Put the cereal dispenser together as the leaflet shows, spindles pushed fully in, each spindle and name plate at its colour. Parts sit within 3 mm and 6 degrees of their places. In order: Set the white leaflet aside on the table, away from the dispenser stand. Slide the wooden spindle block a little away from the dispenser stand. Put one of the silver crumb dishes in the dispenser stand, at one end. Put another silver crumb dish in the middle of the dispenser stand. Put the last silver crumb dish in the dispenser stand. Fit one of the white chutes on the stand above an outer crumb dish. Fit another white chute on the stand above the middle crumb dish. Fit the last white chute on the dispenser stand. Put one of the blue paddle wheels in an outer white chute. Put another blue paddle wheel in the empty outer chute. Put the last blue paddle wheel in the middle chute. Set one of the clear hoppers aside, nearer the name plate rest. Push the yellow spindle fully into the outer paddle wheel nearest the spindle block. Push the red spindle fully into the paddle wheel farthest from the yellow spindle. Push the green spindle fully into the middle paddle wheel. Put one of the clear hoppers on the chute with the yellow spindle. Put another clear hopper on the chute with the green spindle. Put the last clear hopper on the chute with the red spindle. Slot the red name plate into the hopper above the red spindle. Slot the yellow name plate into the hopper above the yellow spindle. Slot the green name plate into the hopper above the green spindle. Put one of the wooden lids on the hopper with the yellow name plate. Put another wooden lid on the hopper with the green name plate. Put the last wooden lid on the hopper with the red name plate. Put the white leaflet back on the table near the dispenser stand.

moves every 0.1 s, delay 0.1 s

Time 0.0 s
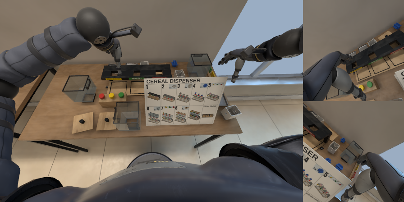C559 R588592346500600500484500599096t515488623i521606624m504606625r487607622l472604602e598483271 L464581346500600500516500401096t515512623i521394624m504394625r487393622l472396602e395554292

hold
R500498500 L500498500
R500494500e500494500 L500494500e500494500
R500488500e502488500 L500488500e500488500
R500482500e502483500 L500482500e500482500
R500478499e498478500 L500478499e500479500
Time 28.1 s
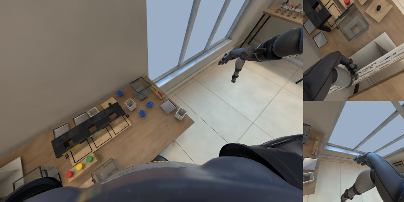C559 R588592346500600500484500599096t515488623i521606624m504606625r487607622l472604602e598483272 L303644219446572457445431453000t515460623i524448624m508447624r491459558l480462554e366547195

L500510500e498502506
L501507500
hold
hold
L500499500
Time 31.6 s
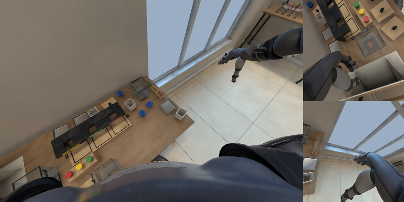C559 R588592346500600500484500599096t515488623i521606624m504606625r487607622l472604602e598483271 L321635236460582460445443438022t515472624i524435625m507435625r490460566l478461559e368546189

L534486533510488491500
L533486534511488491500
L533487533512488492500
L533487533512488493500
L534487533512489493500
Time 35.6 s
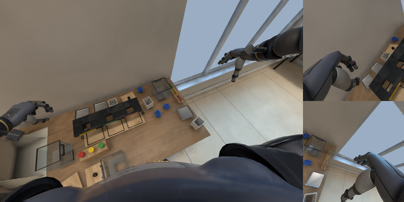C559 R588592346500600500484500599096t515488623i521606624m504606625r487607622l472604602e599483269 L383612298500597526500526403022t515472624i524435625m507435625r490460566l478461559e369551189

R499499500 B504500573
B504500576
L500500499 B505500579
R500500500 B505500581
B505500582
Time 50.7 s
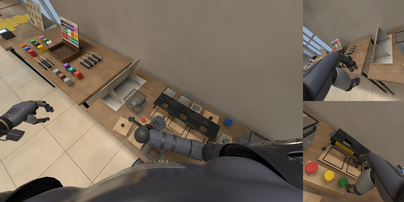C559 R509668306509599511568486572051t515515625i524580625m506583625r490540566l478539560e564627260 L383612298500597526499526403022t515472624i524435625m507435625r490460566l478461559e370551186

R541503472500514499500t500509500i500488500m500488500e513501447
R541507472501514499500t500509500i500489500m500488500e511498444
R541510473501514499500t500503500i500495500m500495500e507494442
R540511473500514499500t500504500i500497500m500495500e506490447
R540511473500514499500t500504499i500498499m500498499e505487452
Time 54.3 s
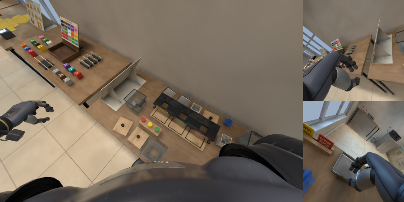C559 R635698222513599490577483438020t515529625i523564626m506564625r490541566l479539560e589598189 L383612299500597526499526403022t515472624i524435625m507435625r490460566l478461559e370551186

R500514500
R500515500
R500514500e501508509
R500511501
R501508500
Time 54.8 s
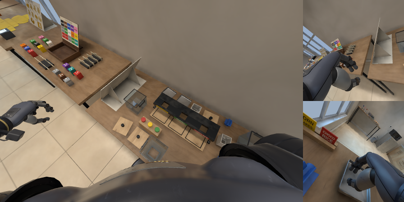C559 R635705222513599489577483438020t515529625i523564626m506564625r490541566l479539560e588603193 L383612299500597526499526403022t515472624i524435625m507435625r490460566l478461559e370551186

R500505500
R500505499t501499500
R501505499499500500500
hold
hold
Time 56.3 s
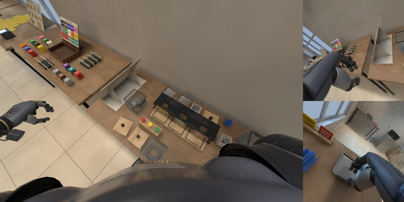C559 R620697223514598489577482439020t515529624i523564626m506564625r490541566l479539560e582600187 L383612299500597526499526403022t515472624i524435625m507435625r490460566l478461559e370551186

hold
hold
R500505500
R500510500500501501500
R500513500
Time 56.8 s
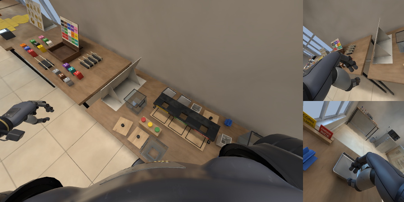C559 R620698223514598489577482438020t515529624i523564626m506564625r490541566l479539560e582601187 L383612299500597526499526403022t515472624i524435625m507435625r490460566l478461559e370551186

R500514501500501500500
R499514500
R499513500
R500510500
R501507500
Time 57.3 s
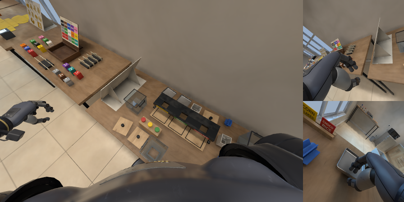C559 R620706223513598489576483437020t515529624i523564626m506564625r490541566l479539560e581605191 L383612299500597526499526403022t515472624i524435625m507435625r490460566l478461559e370551186

hold
hold
hold
Rt500503500i500495500m500496500
Rt500504500i500494500
Ri500494500m500495500
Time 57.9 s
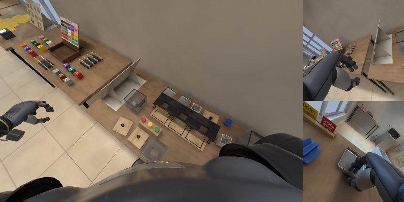C559 R620707224513599489576483437017t515531624i523562626m506562625r490541566l479539560e581606191 L384612299500597526499526403022t515472624i524435625m507435625r490460566l478461559e370551186

Rt500504500i500494500m500495500
Rt500504500i500494500m500495500
Rt500504500i500494499m500495500
Rt500504500i500494499m500495500
Rt500504500m500495500
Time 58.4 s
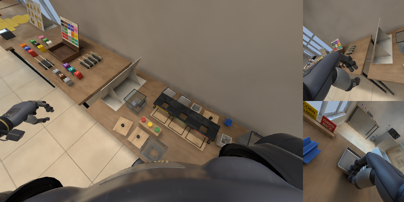C559 R620707223513598489576483437003t515537624i524554626m506555625r490541566l479539560e580606192 L383612299500597526499526403022t515472624i524435625m507435625r490460566l478461559e370551186

R500500501t500501500i500499500m500500499
R499496501t502515494i498493497m500495497r500500499l500500499
R498491502500499500500t504529485i496486493m499488492r500500497l501500497
R495484503500497500500t505537479i495481490m498483490e504490492
R490479507500495500500r500500497e505488490
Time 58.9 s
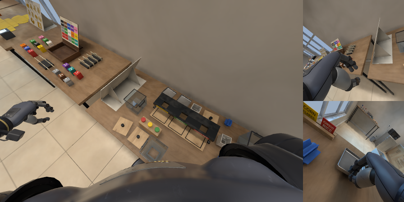C559 R619704224513598489577483438000t515540623i524552625m507553624r490541564l479539558e580605190 L383612299500597526499526403022t515472624i524435625m507435625r490460566l478461559e370551186

R482475514500491500500t505534481i495480490m497482490r500500497l501500497
R474475520500486500500
R470475523500483500500m497482489r500500497
R468475524500483500500r500500497l500500498
R467474525500483499500e504495497
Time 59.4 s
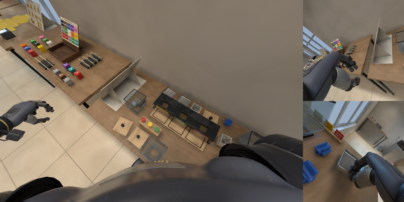C559 R605689235516599493590483461000t515541623i523552625m507553625r490540559l479539554e581598184 L383612299500597526499526403022t515472624i524435625m507435625r490460566l478461559e370551186

R468475525500482499500
R468475525500482500500r499501498l500501498
R468475525500482500500
R468475525500482500500
R468475525500483500500e506505508
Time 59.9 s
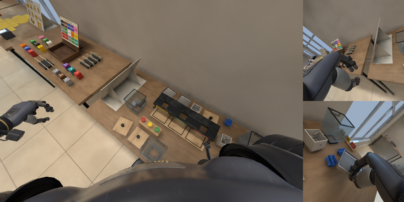C559 R589676248518598498598482490000t515541623i523552625m507553625r490541557l479540552e583597185 L383612299500597526499526403022t515472624i524435625m507435625r490460566l478461559e370551186

R468475525500483499500r500502499l500501499e506507510
R468476525500482499500e504509511
R468482525500482500500e501512513
R468488525500483500500e500515515
R468494524501483500500e498517517
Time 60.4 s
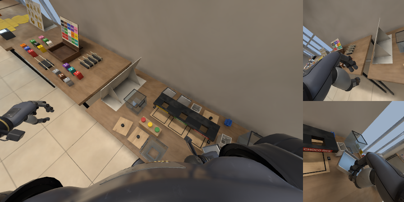C559 R571664262518598504595481523000t515541623i523552625m507553625r490543556l478541551e585602190 L383612299500597526499526403022t515472624i524435625m507435625r490460566l478461559e370551186

R468498525501482500500
R468500525500482500500
R468500525500482500500
R469500524500482500500
R468501524500483500500
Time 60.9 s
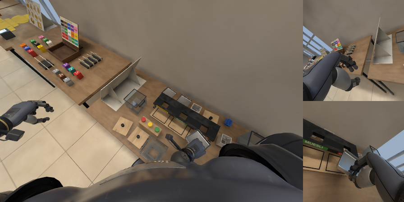C559 R553663276517598510582481554000t515541623i523552625m507553625r490543556l478541551e582611200 L383612299500597526499526403022t515472624i524435625m507435625r490460566l478461559e370551186

R468503525501483500500e496514523
R469508524501483501500e498513524
R475522520500486501500e497510520
R482536515500489500500e496509517
R489545511500493500500e495508515
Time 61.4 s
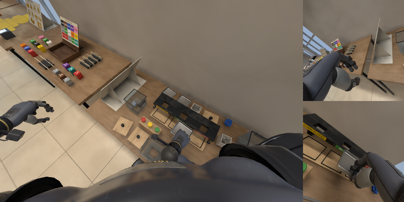C559 R536673289513598515561480577000t515541623i523552625m507553625r490543556l478541551e579620214 L383612298500597526499526403022t515472624i524435625m507435625r490460566l478461559e370551186

R494546511500496501500e493508515
R498538523e491509521
R500528537t505533482m498482488e489511528
R501521545e488512533
R498518546
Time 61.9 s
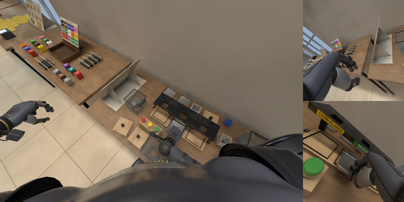C559 R535691302512598515559481579000t515541623i523552625m506553625r490543556l478541551e575624224 L383612299500597526499526403022t515472624i524435625m507435625r490460566l478461559e370551187

R487513544
R475508539
R467504534
R466502530
R470501525
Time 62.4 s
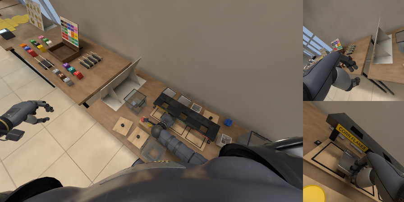C559 R523697324512598515559481579000t515541623i523552625m506553624r490543556l478541551e561629241 L383612299500597526499526403022t515472624i524435625m507435625r490460566l478461559e370551186

R476500520
R483500514
R489500509
R495500504
hold
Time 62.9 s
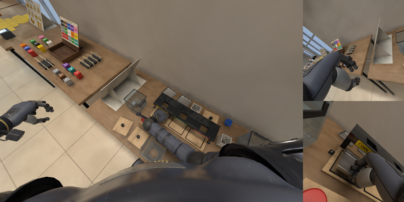C559 R513697333512598515559481579000t515541623i523552625m506553624r490543556l478541551e548629251 L383612298500597526499526403022t515472624i524435625m507435625r490460566l478461559e370551186

Ri495479489m499482489
hold
Rl502498503
Rm499482489
Rl502497503
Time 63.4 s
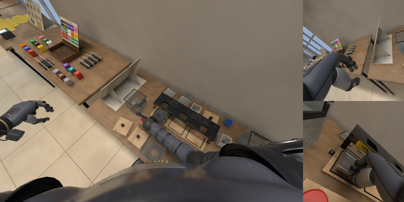C559 R513697333512598515559481579000t515541623i523552625m505553625r490543556l479540552e548629252 L383612299500597526499526403022t515472624i524435625m507435625r490460566l478461559e370551186

hold
hold
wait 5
R500503500501499500500
R500506499502499500500
R501508500
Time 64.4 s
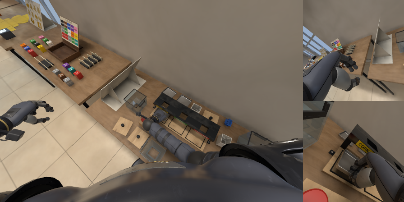C559 R513698333512598516558481579000t515541623i523552625m506553625r490543556l480538554e548629252 L383612299500597526499526403022t515472624i524435625m507435625r490460566l478461559e370551186

R501508500
R501505502
R502502503
R502501503
R502501502
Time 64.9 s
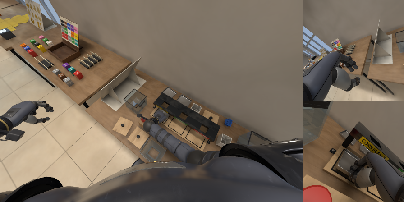C559 R513701333512598517558480579000t515541623i523552625m506553625r490543556l480538554e548629253 L384612299500597526499526403022t515472624i524435625m507435625r490460566l478461559e370551186

R501502501e502499504
R500503500
R500504499
R499503499
hold
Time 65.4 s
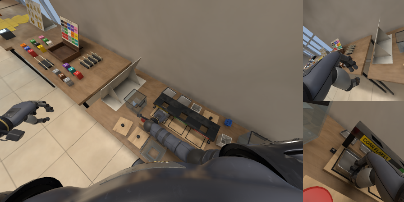C559 R514703333512598517558479579000t515540623i523552625m506552624r490543556l480538554e548629254 L383612299500597526499526403022t515472624i524435625m507435625r490460566l478461559e370551186

R500500499
hold
hold
Rt504526487i496484492m498486492l500500501
Rt501509497i499494498m499495498l500500501
Rt500499500i499501500m499501500l501500500
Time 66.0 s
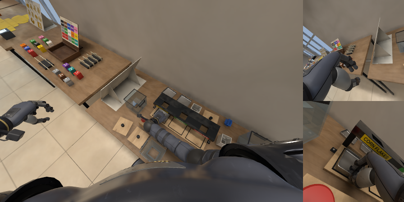C559 R513703333512598517558479579000t516540623i526551625m508552624r490543556l479538554e547629254 L383612299500597526499526403022t515472624i524435625m507435625r490460566l478461559e370551186

R500500500t499499500i497503500m499502500l501500500
Rt499498500i499504500m500504500
Rt500497500i500504500m500504500
Rt500493500i500508500m500508500r500500503l500500503
Rt500495500r500499504
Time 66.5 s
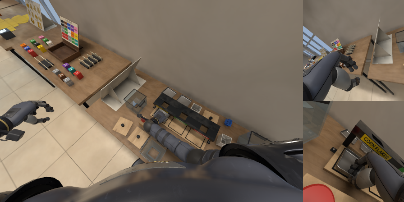C559 R513703333512598517558479579008t515535624i524557625m507558625r490543557l479538554e548629254 L383612299500597526499526403022t515472624i524435625m507435625r490460566l478461559e370551186

Rm500504500r500498507
hold
Rr500500503l500500501
R499496499r500500502
R499491498r500500502
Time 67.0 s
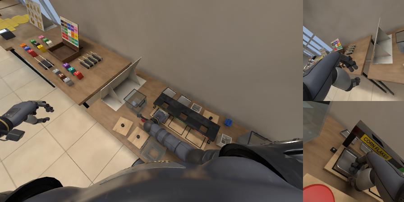C559 R513703333512598517558479579016t515532624i523562625m507562625r490541563l479538557e548629254 L383612299500597526499526403022t515472624i524435625m507435625r490460566l478461559e370551186

R498486496l500501501
R497482495
R496481495r500499501
R497483496l500501501
R498490498
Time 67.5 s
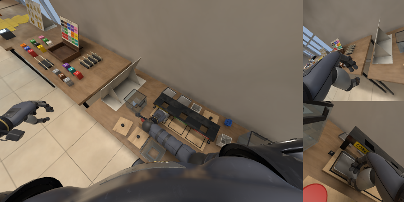C559 R512694331511598517558480579016t515531624i523562625m507562625r490540565l479539559e549629251 L383612299500597526499526403022t515472624i524435625m507435625r490460566l478461559e370551186

hold
hold
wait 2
R501505502500499500500t500498500i500502500m500502500
R502510504499498501500
R504514505498498501500
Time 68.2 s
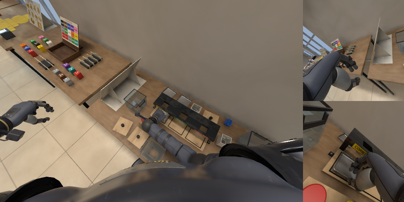C559 R512694331511598517557480580017t515531624i523563625m507563625r490540566l478539559e550629250 L384612299500597526499526403022t515472624i524435625m507435625r490460566l478461559e370551186

R504516506498498501500
R503516504
R501513501
R499509499
R499506500
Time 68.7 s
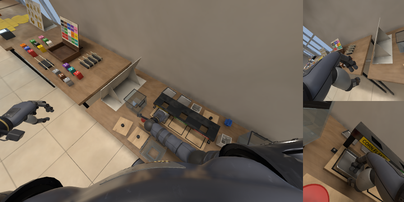C559 R513702333510598515556482581020t515530624i523564625m507564625r490540566l478539559e549629253 L383612298500597526499526403022t515472624i524435625m507435625r490460566l478461559e370551186

R500503500
hold
hold
hold
Rt500504500i500495500m500496500
hold
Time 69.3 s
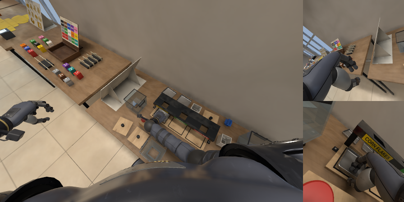C559 R513703333510598515556482581020t515530624i523564625m507564625r490540566l478539559e548629253 L383612299500597526499526403022t515472624i524435625m507435625r490460566l478461559e370551186

Ri500495500m500496501
Rt500503501i500495500m500496501
Ri500495500m500495500
Rt500503501i500495500m500494500
Rt500505500i500494500m500494500
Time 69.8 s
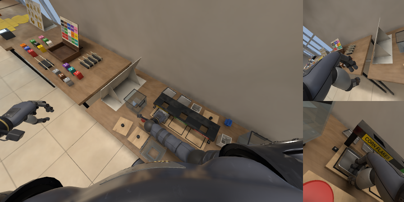C559 R513703333510598515556482581007t515534625i524556626m507557626r490540566l478539559e548629253 L383612299500597526499526403022t515472624i524435625m507435625r490460566l478461559e370551186

Rt500506500i500499500m500494500
R500499500t500507499m500499499
R500497500t500508497i499494498m499495497
R499493499t502522490i497486495m498488493r500501498l501500498
R499490499501502500500t504534481i495479490m498481489r500500497
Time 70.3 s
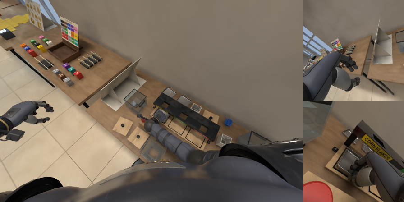C559 R513702333510598515556482581000t515540625i524554626m507554626r490540566l478539559e549629253 L383612299500597526499526403022t515472624i524435625m507435625r490460566l478461559e370551186

R499489499501503499500t506537478i494479489m498480488l501500497
R499489499501502499500r500500497
R500491499501501499500t506536479i495480490r500500497l501500498
R501496499501501499500r500500497l500500498
R500499500r500500497l500500498
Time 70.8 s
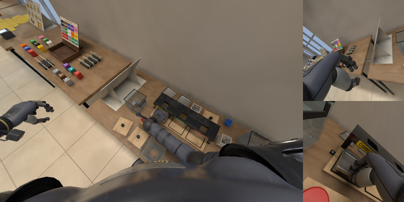C559 R513697332511598516558480579000t515541624i524552625m507553626r490540562l479539556e548629251 L384612299500597526499526403022t515472624i524435625m507435625r490460566l478461559e370551186

hold
Rt506535480i495479490r500501497l500501498
Rl501499500
hold
hold
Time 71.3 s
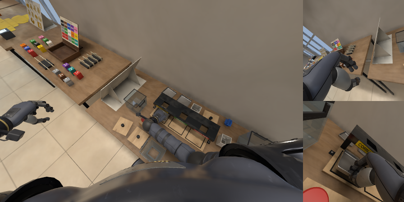C559 R512697332512598516558480579000t515541624i524552626m507553626r491541558l479540553e548629251 L383612299500597526499526403022t515472624i524435625m507435625r490460566l478461559e370551186

hold
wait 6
R501503501501502501500
R501507502501503503500e500500505
R501508502
R501507502
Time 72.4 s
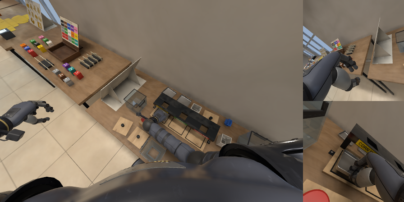C559 R513699333510598517561480577000t515541624i524552626m507553626r491541558l479539554e548629252 L383612299500597526499526403022t515472624i524435625m507435625r490460566l478461559e370551186

R501505502
R502503503
R502501503
R502501502
R502503501
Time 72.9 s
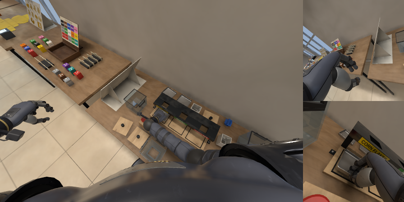C559 R513701334510598517561481577000t515541624i524552626m507553626r491541558l479539554e548629254 L384612299500597526499526403022t515472624i524435625m507435625r490460566l478461559e370551186

R501504500
R501504500
R501503500
hold
hold
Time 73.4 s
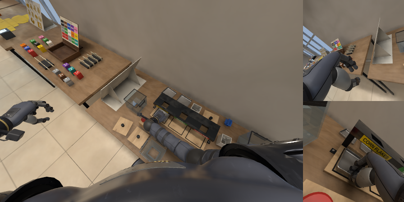C559 R513703334510598517561481577000t515540624i524552626m507552625r491541558l479539554e547629254 L384612299500597526499526403022t515472624i524435625m507435625r490460566l478461559e370551186

Rt504528486i495485493m498485491l500499500
R501501500t501510496i498495498m499495497l500499500
Rt500499500i501501500m500501500l500501500
Rt500498500i504502500m500502500l500501500
Rt500498500i501504500m500503500
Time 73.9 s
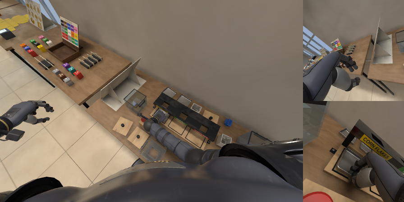C559 R513703334510598517561481577000t515538624i523553626m507553626r491541557l479538554e547629254 L383612299500597526499526403022t515472624i524435625m507435625r490460566l478461559e370551186

Rt500497500i501504500m500504500
Rt500493500i500509500m500508500r500499503l500500502
Rt500493500m500507500r500499506
Rt500497500l500501504
Ri500502500l501500503
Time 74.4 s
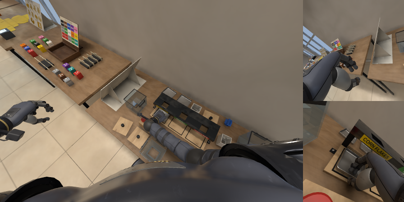C559 R513703334510598517561481577017t515530624i524562626m507562625r491540562l478539556e547629254 L383612299500597526499526403022t515472624i524435625m507435625r490460566l478461559e370551186

R500499500r500500502l500501503
R499496499r500500502l500500502
R499492497
R498486496r499500502
R497482496
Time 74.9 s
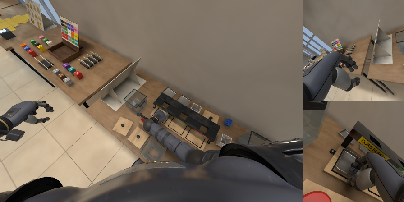C559 R513701333510598517561481577016t515531624i524563625m507562625r491540565l478539559e547629253 L383612299500597526499526403022t515472624i524435625m507435625r490460566l478461559e370551186

R496481496
R497483496
R498490497
R500497499
hold
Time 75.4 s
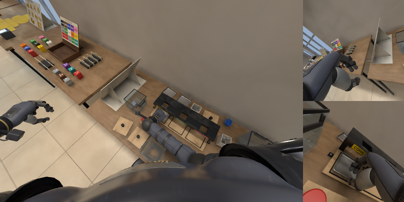C559 R511693331510598517561481577016t515531624i524563625m507562625r490540566l478539559e549629250 L383612299500597526499526403022t515472624i524435625m507435625r490460566l478461559e370551186

hold
R500494500
R501486500
R503478500
R504470501500499500500e516500503
R506461501500498500500e522499508
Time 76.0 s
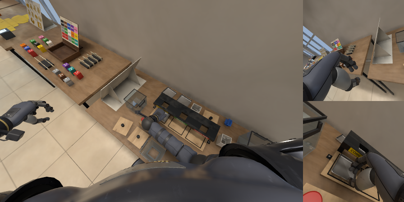C559 R512687331510598517561481577015t515531624i524563625m506561625r490540566l478539559e550629248 L384612299500597526499526403022t515472624i524435625m507435625r490460566l478461559e370551186

R509456501500497500500e521499505
R517458500500493500500e525499497
R527462499500490499500e532498490
R534465500501487499500
R538469500501486499500
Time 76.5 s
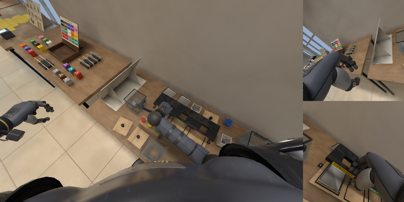C559 R521663331508598519550480584016t515531624i524563625m507562625r490540566l478539559e569628247 L384612299500597526499526403022t515472624i524435625m507435625r490460566l478461559e370551186

R539470500501486499500
R539470501501486499500
R538470501501485499500e558474500
R538470500501485499500
R539470500501486500500
